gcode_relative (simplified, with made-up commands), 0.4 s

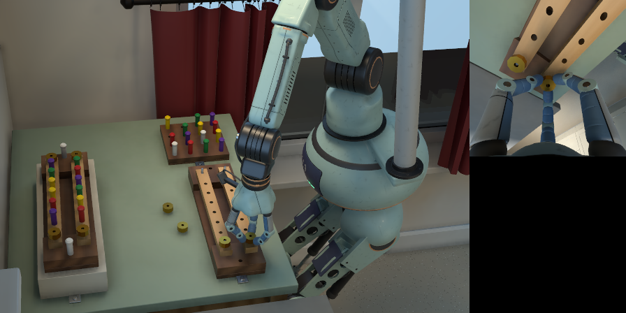R 301 332 72, 0 0 -100, -99 -11 0, 19, tips 0 -17 145, 16 9 146, -15 9 145. Base. Camera 659 1476 1155, -21 -78 -59, -97 22 5

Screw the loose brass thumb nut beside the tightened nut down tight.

G91 G1 X0.2 Y0.5 Z-0.2 A0.3 B-0.1 C-44.2 S4.4
M100 (thumb) 0.0 4.0 -2.0
M100 (index) -5.1 -2.1 -4.0
M100 (middle) 4.0 -2.1 -4.0
